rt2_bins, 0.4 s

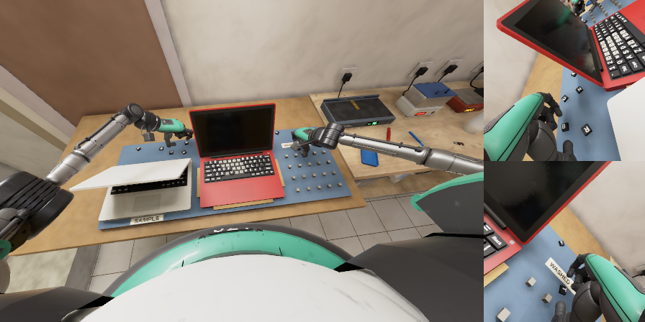R 465 -296 893, 1 -10 -99, 99 17 0, 28, tips 16 17 107, 16 77 108, 6 44 74, -10 40 66, -22 39 60. L 546 200 899, -2 0 -100, -44 90 1, 28, tips 16 -17 107, 16 -76 108, 6 -44 74, -10 -40 66, -22 -39 60. Base. Head -7 58. Camera 73 -8 1464, 53 -6 -85, -11 -99 0

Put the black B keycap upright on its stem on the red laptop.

0 136 118 120 125 126 106 182 128 128 128 128 128 128 128 128 128 128 128 128 128 128 128 144 127 116 127 126 110 182 128 128 128 128 128 128 128 128 128 128 128 128 128 128 128 128 128 128 128 128
